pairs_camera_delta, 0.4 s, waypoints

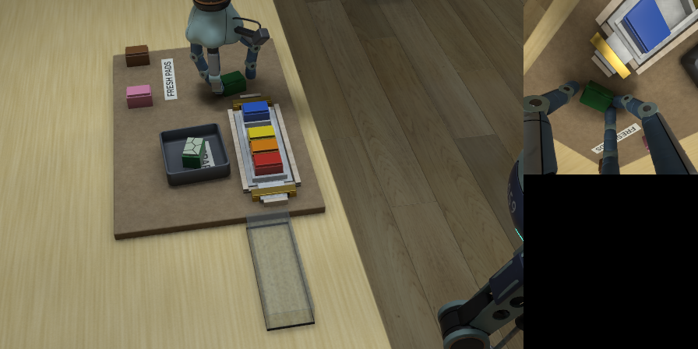R -72 -158 1229, 3 74 67, -89 33 -32, 38, tips 0 -58 147, 10 6 147, -10 5 147. Base. Camera 745, -3 -74 -67

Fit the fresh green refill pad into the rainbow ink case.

position x=+0 y=+0 z=+1 rotation rx=+0.0 ry=-0.1 rz=+0.1 grip=-8 thumb thumb_x=+0 thumb_y=+13 thumb_z=+0 index index_x=+0 index_y=+1 index_z=+0 middle middle_x=+0 middle_y=+0 middle_z=+0 | base forward=+0 left=+0 turn_left=+0.0
